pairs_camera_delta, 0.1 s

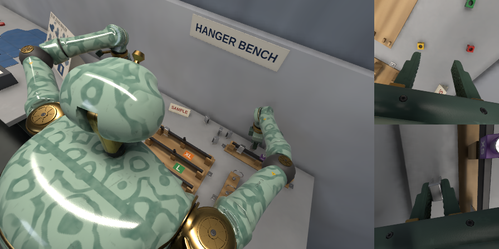R 356 109 889, 9 71 69, -42 66 -62, 17. L -310 -219 837, -14 63 76, 15 -75 65, 50. Base. Camera 751, 14 -63 -76

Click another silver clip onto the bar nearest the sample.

R: position x=-3 y=-25 z=-34 rotation rx=-0.1 ry=+0.3 rz=+0.4 grip=-17 | L: position x=+0 y=+0 z=+0
